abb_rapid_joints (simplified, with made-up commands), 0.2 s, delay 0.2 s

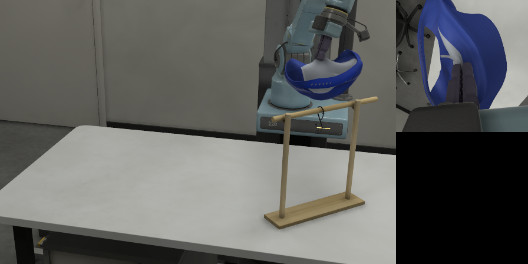R joints -23 35 -13 55 -38 90 50, 685 117 430, 32 -25 -91, -86 -49 -17, 2. Torso joints 493. Base. Camera 2261 165 829, -90 -21 -37, -23 97 0
MoveAbsJ [-22.6,35.2,-13.1,55.2,-37.5,89.6,49.8], v10, fine, tool0;
g_MoveTo 1.5;
Set_torso [493.3];
Set_base [0.0,0.0,0.0];

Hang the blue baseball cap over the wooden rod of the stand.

MoveAbsJ [-22.9,40.8,-12.7,51.8,-36.2,86.9,52.7], v150, fine, tool0;
g_MoveTo 0.0;
Set_base [-0.1,-0.3,0.0];
